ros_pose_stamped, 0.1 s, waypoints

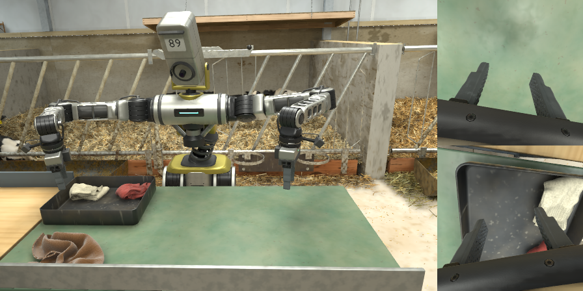R 375 -404 951, -15 -2 -99, -92 -37 15, 66. L 388 360 963, 0 0 -100, 96 -29 0, 57. Base. Camera 1371 238 1406, -95 -9 -31, -9 100 -3
right_pose: {position: {x: 0.3747, y: -0.4041, z: 0.9506}, orientation: {x: 0.827, y: -0.557, z: -0.059, w: 0.049}}
right_gripper: {position: 0.0656}
left_pose: {position: {x: 0.3882, y: 0.3605, z: 0.9632}, orientation: {x: -0.804, y: -0.594, z: 0.001, w: 0.002}}
left_gripper: {position: 0.0573}
base: {forward: 0.0000, left: 0.0000, turn_left: 0.000}

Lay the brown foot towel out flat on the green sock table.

right_pose: {position: {x: 0.4748, y: -0.3972, z: 0.9409}, orientation: {x: 0.903, y: -0.429, z: -0.019, w: 0.005}}
left_pose: {position: {x: 0.3887, y: 0.3600, z: 0.9633}, orientation: {x: -0.804, y: -0.594, z: 0.001, w: 0.002}}
base: {forward: 0.0000, left: 0.0001, turn_left: 0.000}
